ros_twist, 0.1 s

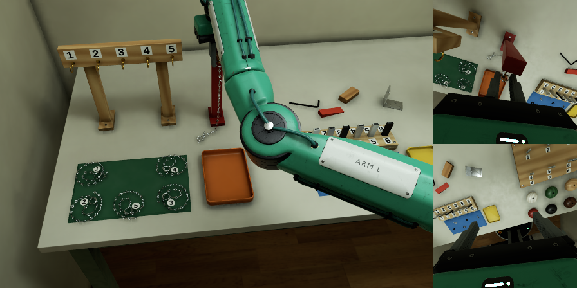R 578 16 346, 0 0 -100, 0 -100 0, 110. L 590 701 241, 1 0 -100, 29 -96 1, 19. Camera -179 701 791, 66 0 -75, 1 -100 0

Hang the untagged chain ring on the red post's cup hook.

right_twist: {linear: {x: 0.000, y: 0.000, z: 0.000}, angular: {x: 0.00, y: 0.00, z: 0.00}}
right_gripper: {position: 0.110}
left_twist: {linear: {x: 0.000, y: 0.000, z: 0.000}, angular: {x: 0.00, y: 0.00, z: 0.00}}
left_gripper: {position: 0.044}
